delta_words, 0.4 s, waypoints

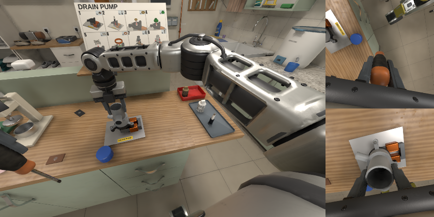R -196 330 332, 0 100 0, 96 0 27, 51. L -270 186 74, 2 100 -2, -38 -1 -93, 29. Base. Head -20 44. Camera 473, 0 69 72, 100 0 0

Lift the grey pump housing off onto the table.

R up 8 close 10 L right 0 close 29 B500500500 E501500
